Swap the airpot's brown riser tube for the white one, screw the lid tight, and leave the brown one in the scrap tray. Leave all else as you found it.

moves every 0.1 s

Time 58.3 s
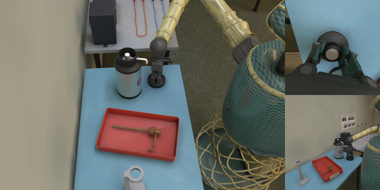C554 R520789496500600500478500402046e574705599

R500500500500500500490
R500500499500500500490
R500500499500500500490
hold
hold
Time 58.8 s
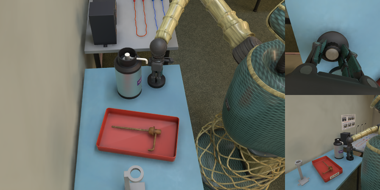C554 R520789496500600500478500402045e574705599

hold
hold
R500492500
R500481500500500501500
R500466500500497504500
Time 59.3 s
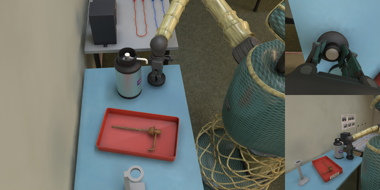C554 R520784497499600500479500402045e575704600

R500454499501494507500
R499449499502490510500
R498448499503488512500e516491504
R498449500504487513500e515494504
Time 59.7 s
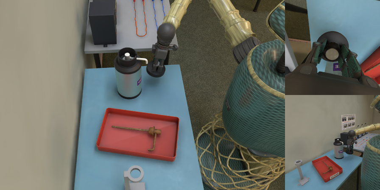C554 R519762497483599502494501400045e583700602

R499448500505487513500
R499447499505487510500
R499446498504487505500
R497445498504486502500
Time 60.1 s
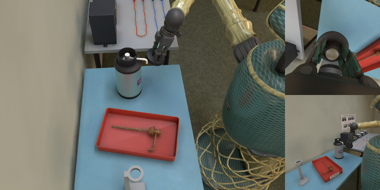C554 R519739496470595503514507401045e588695602

R494445497504486500500
R487449494504487498500
R478453491503487496500
R467461487502486492500e473473477
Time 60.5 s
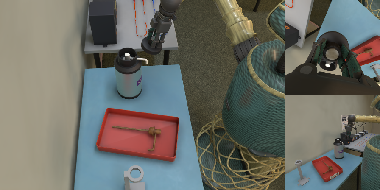C554 R512718494474596502534511407045e585684597

R460472484502486489500
R454483481501487488500
R453491480501487488500
R454498481500488488500
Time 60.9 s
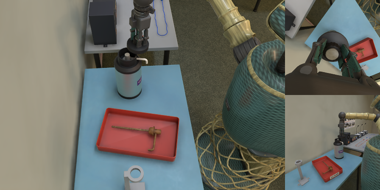C554 R493711486493600500554504416045e568673583

R457504482500490490500
R470508488500495495500
R484510493500498499500
R495506498
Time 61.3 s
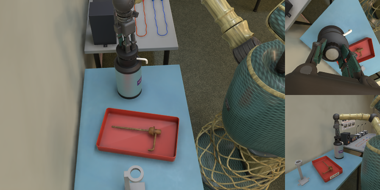C554 R482714481500600500560500420045e556671573

R498503500
hold
R500500499
hold
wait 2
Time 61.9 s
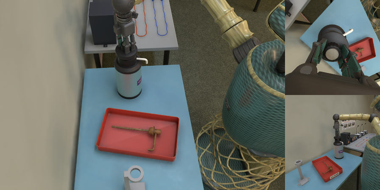C554 R481715481500600500560500420045e556672573

R501504501
R501510501
R501513501
R501512500
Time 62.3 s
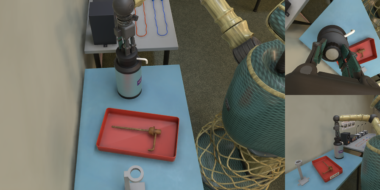C554 R481719482500600500560500420045e556673574

R500510500
R500509499500502500500
R499508499500509499500
R499509500500518499500
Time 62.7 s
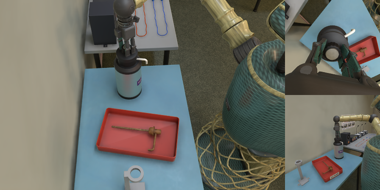C554 R481720482499600500552500415045e556673574

R499509500500530499500
R499509500500539499500
R499509500501547500500
R499509500501551500500
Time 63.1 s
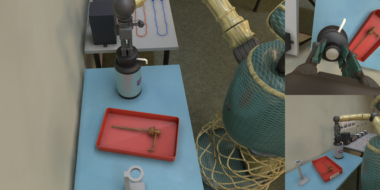C554 R481720481500600500495500400045e558669573

R499509501501554500500
R499509501501554500500
R499509502501554500500
R499509502501554500500
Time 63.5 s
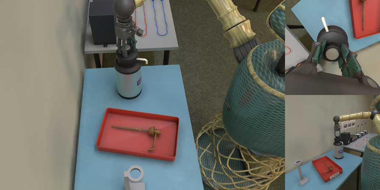C554 R481720481500600499425499434045e561663571

R500509502501554500500
R500509502502554500500
R500509502502555500500
R500509502501554500500
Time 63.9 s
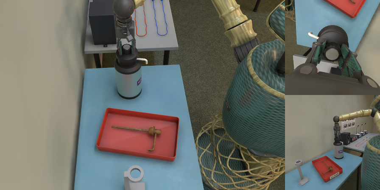C554 R481721481499600499400499508045e564655567

R501509503501553500500
R501509503501553500500
R501509502501555500500
R501509502501554500500
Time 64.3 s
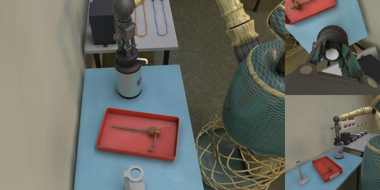C554 R481721481499600499435501576045e568646561

R502509501502554500500
R502509501502554499500
R502509501502554499500
R501509501502555500500e510472470
